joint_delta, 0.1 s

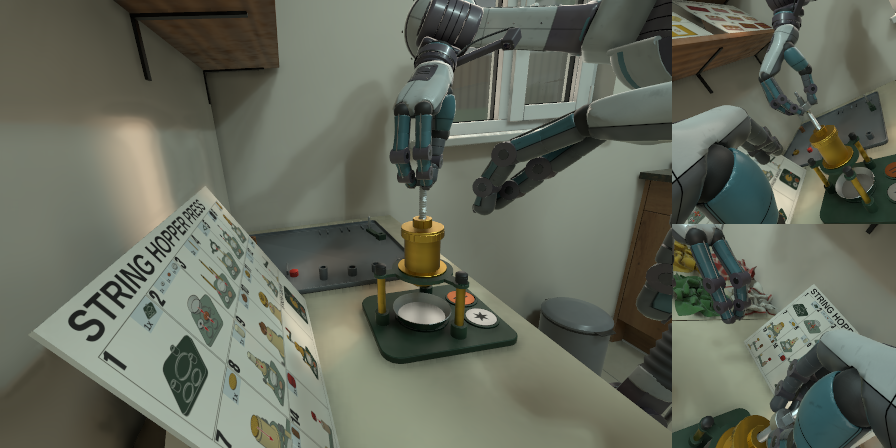R joints 129 46 -113 125 73 -45 42, 593 -29 267, 0 0 -100, 70 72 0, 18, tips 22 38 153, 34 75 155, 9 77 155. L joints -20 110 15 133 44 2 40, 536 192 235, 26 -36 -90, -51 73 -45, 119, tips 21 14 152, 30 -130 154, 6 -130 154. Torso joints 517. Base. Camera 742 435 344, -1 -95 -30, -100 4 -7

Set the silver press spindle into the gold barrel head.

R497498499498499500500485t501516496i499493498m499491497 Lt500500500i500500500m500500500 B500500500
